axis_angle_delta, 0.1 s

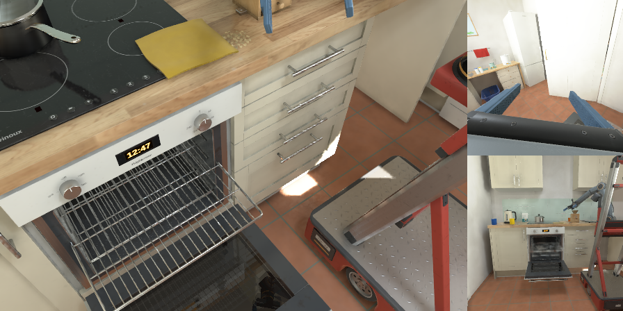R 245 478 1134, -78 58 -25, 63 73 -28, 128. Camera -189 947 1515, 52 -37 -77, -59 -81 -1

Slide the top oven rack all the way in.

position: -0.7 0.6 -0.7; rotation: 0.25 -0.82 -0.51 2.9; gripper: 10.3
